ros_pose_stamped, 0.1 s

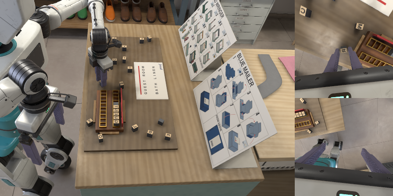R 328 -212 1178, 0 0 -100, 0 -100 0, 128. L 297 270 925, 0 0 -100, 79 -61 0, 32. Base. Camera 639 -565 1893, -9 64 -76, 96 25 10
right_pose: {position: {x: 0.3285, y: -0.2119, z: 1.1776}, orientation: {x: -1.000, y: 0.000, z: -0.001, w: 0.001}}
right_gripper: {position: 0.1280}
left_pose: {position: {x: 0.2970, y: 0.2703, z: 0.9247}, orientation: {x: -0.897, y: -0.442, z: -0.003, w: 0.001}}
left_gripper: {position: 0.0320}
base: {forward: 0.0000, left: 0.0000, turn_left: 0.000}

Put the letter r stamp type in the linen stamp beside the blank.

right_pose: {position: {x: 0.3285, y: -0.2122, z: 1.1773}, orientation: {x: -1.000, y: 0.000, z: -0.001, w: 0.001}}
left_pose: {position: {x: 0.2969, y: 0.2704, z: 0.9187}, orientation: {x: -0.898, y: -0.441, z: -0.004, w: 0.000}}
left_gripper: {position: 0.0180}
base: {forward: -0.0001, left: -0.0001, turn_left: 0.000}
